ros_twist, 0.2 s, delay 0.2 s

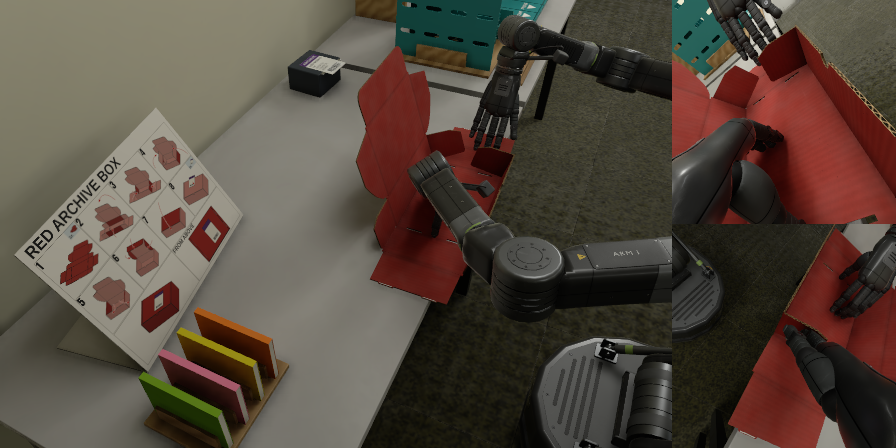R 520 -237 859, -1 -35 -94, 3 94 -35, 27, tips 56 104 74, 27 143 97, 5 149 107, -19 145 97, -39 121 88. L 568 60 795, 1 -3 -100, -15 99 -3, 96, tips 15 12 122, 21 -105 124, 4 -106 125, -12 -107 122, -28 -105 102. Base. Camera 327 964 1647, 35 -63 -69, -89 -46 -3

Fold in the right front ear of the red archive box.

right_twist: {linear: {x: 0.001, y: 0.007, z: 0.000}, angular: {x: 0.00, y: 0.00, z: 0.00}}
right_gripper: {position: 0.026}
right_thumb: {thumb_x: 0.000, thumb_y: 0.000, thumb_z: 0.000}
right_index: {index_x: 0.000, index_y: 0.000, index_z: 0.000}
right_middle: {middle_x: 0.000, middle_y: -0.020, middle_z: 0.021}
right_ring: {ring_x: 0.000, ring_y: 0.000, ring_z: 0.000}
right_little: {little_x: 0.001, little_y: -0.008, little_z: 0.011}
left_twist: {linear: {x: 0.000, y: 0.002, z: 0.000}, angular: {x: 0.00, y: 0.00, z: 0.00}}
left_gripper: {position: 0.088}
left_thumb: {thumb_x: 0.000, thumb_y: 0.000, thumb_z: 0.000}
left_index: {index_x: 0.000, index_y: 0.000, index_z: 0.000}
left_middle: {middle_x: 0.000, middle_y: 0.000, middle_z: 0.000}
left_ring: {ring_x: 0.000, ring_y: 0.000, ring_z: 0.000}
left_little: {little_x: 0.000, little_y: 0.000, little_z: 0.000}
cmd_vel: {linear: {x: 0.000, y: 0.000}, angular: {z: 0.00}}
